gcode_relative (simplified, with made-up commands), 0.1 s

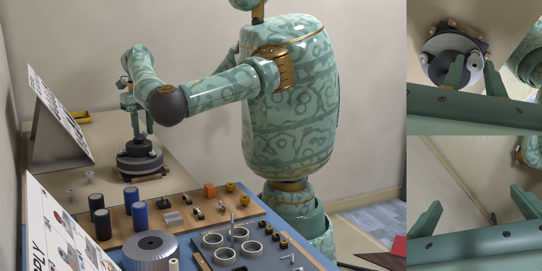R 35 -523 752, -2 -1 -100, 0 100 -1, 110. L 462 146 926, 0 0 -100, -82 -58 0, 33. Base. Camera 267 1376 1328, 1 -95 -32, -100 0 -3

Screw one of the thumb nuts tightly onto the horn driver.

T2 G91 G1 X0.0 Y0.0 Z0.0 A0.0 B-0.2 C12.1 S32.7
